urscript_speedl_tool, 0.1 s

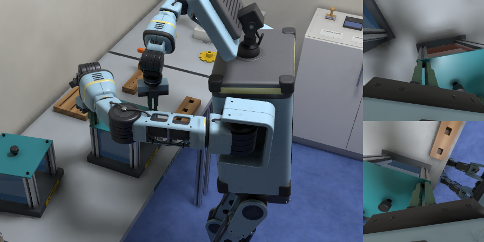R -72 1136 1511, 0 100 0, 99 0 15, 9. L -280 1138 1425, -1 100 0, 73 1 69, 9. Base. Camera 1325, 2 62 78, 100 -3 0

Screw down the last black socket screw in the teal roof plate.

speedl(in_tool([0.001, -0.001, 0.000, -0.05, -0.07, -0.63]), a=5) # right
rq_move(200) # right
speedl(in_tool([0.000, 0.000, 0.000, 0.00, -0.01, -0.62]), a=5) # left
rq_move(200) # left
set_base([0.000, 0.000, 0.00])
